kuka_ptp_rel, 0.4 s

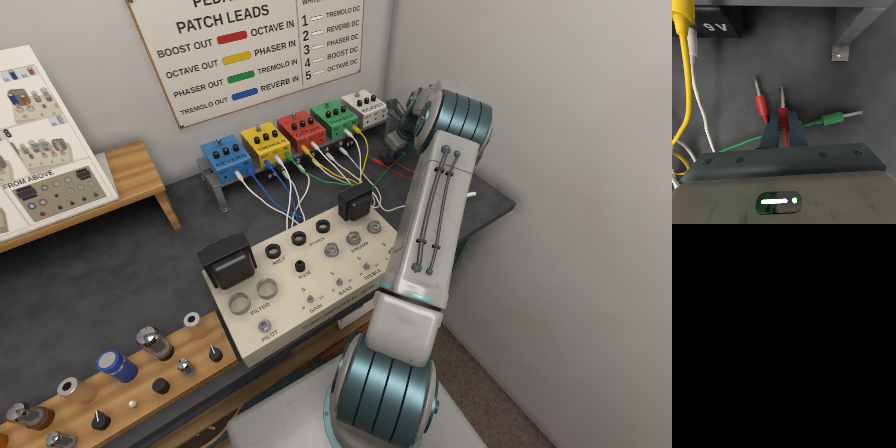R joints 51 59 16 63 4 48 -58, 614 -443 21, 34 6 -94, 18 -98 0, 13. Torso joints 518. Base. Head -30 50. Camera -9 111 665, 56 -32 -76, -50 -87 0

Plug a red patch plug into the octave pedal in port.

PTP_REL {A1 0.80, A2 -9.56, A3 0.75, A4 6.19, A5 1.34, A6 2.22, A7 2.22}
GRIP(0.0)
